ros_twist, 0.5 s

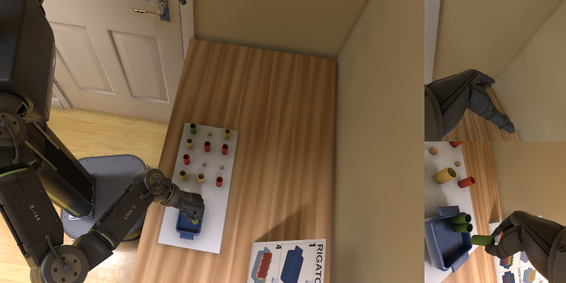R 468 -331 126, 11 -51 -85, 99 16 3, 9, tips 14 23 104, 13 51 105, 5 38 53, -9 35 47, -18 35 43. L 506 136 530, 74 -57 -34, -54 -82 19, 81, tips 13 10 103, 18 -89 104, 3 -89 105, -11 -90 102, -24 -88 86. Camera 476 -567 1165, 6 42 -91, 100 -9 2

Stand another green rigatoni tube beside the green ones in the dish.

right_twist: {linear: {x: -0.001, y: 0.003, z: -0.049}, angular: {x: -0.03, y: 0.02, z: 0.00}}
right_gripper: {position: 0.000}
right_thumb: {thumb_x: -0.002, thumb_y: -0.010, thumb_z: 0.002}
right_index: {index_x: -0.003, index_y: 0.008, index_z: 0.004}
right_middle: {middle_x: 0.000, middle_y: 0.000, middle_z: 0.000}
right_ring: {ring_x: 0.001, ring_y: 0.003, ring_z: -0.002}
right_little: {little_x: 0.000, little_y: 0.000, little_z: 0.000}
left_twist: {linear: {x: 0.000, y: 0.000, z: 0.000}, angular: {x: 0.00, y: 0.00, z: 0.00}}
left_gripper: {position: 0.081}
left_thumb: {thumb_x: 0.000, thumb_y: 0.000, thumb_z: 0.000}
left_index: {index_x: 0.000, index_y: 0.000, index_z: 0.000}
left_middle: {middle_x: 0.000, middle_y: 0.000, middle_z: 0.000}
left_ring: {ring_x: 0.000, ring_y: 0.000, ring_z: 0.000}
left_little: {little_x: 0.000, little_y: 0.000, little_z: 0.000}
